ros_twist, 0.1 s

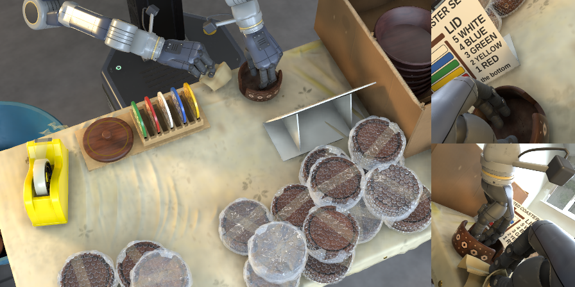R 454 -75 54, 38 47 -80, 56 56 60, 0, tips 16 35 125, 23 45 124, 6 46 125, -10 43 55, -22 42 50. L 514 30 32, 0 0 -100, -99 -10 0, 22, tips 15 -29 124, 21 -71 125, 3 -62 126, -10 -37 59, -21 -37 55. Camera 1363 -508 1408, -46 22 -86, 46 89 -2

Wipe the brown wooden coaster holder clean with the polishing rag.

right_twist: {linear: {x: 0.000, y: 0.000, z: 0.000}, angular: {x: 0.00, y: 0.00, z: 0.00}}
right_gripper: {position: 0.000}
right_thumb: {thumb_x: 0.000, thumb_y: 0.000, thumb_z: 0.000}
right_index: {index_x: 0.000, index_y: 0.000, index_z: 0.000}
right_middle: {middle_x: 0.000, middle_y: 0.000, middle_z: 0.000}
right_ring: {ring_x: 0.000, ring_y: 0.000, ring_z: 0.000}
right_little: {little_x: 0.000, little_y: 0.000, little_z: 0.000}
left_twist: {linear: {x: 0.002, y: -0.006, z: -0.002}, angular: {x: 0.00, y: 0.00, z: 1.37}}
left_gripper: {position: 0.022}
left_thumb: {thumb_x: 0.000, thumb_y: 0.000, thumb_z: 0.000}
left_index: {index_x: 0.000, index_y: 0.000, index_z: 0.000}
left_middle: {middle_x: 0.000, middle_y: 0.000, middle_z: 0.000}
left_ring: {ring_x: 0.000, ring_y: 0.000, ring_z: 0.000}
left_little: {little_x: 0.000, little_y: 0.000, little_z: 0.000}
